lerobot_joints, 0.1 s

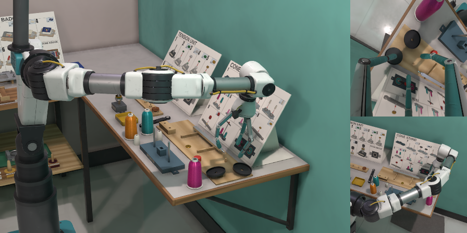R joints 104 45 -112 48 -66 90 82, 659 -370 92, -15 15 -98, -15 97 17, 78, tips 0 -46 200, 39 23 200, -39 23 199. Torso joints 272. Base. Camera -213 -1968 1037, 34 84 -41, 93 -38 0
{"j1.pos": 104.5, "j2.pos": 44.9, "j3.pos": -111.8, "j4.pos": 48.4, "j5.pos": -66.3, "j6.pos": 90.4, "j7.pos": 81.6, "grip.pos": 45, "thumb_x.pos": 0.0, "thumb_y.pos": -45.6, "thumb_z.pos": 199.7, "index_x.pos": 39.3, "index_y.pos": 22.8, "index_z.pos": 199.7, "middle_x.pos": -39.4, "middle_y.pos": 22.6, "middle_z.pos": 199.3, "t1.pos": 271.6, "forward.pos": 0.0, "left.pos": 0.0, "turn_left.pos": 0.0}

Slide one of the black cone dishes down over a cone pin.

{"j1.pos": 98.4, "j2.pos": 37.5, "j3.pos": -111.8, "j4.pos": 27.2, "j5.pos": -63.9, "j6.pos": 93.6, "j7.pos": 67.8, "grip.pos": 45, "thumb_x.pos": 0.0, "thumb_y.pos": -45.5, "thumb_z.pos": 199.7, "index_x.pos": 39.6, "index_y.pos": 23.0, "index_z.pos": 199.7, "middle_x.pos": -39.7, "middle_y.pos": 22.9, "middle_z.pos": 199.3, "t1.pos": 271.5, "forward.pos": 0.0, "left.pos": 0.1, "turn_left.pos": 0.0}
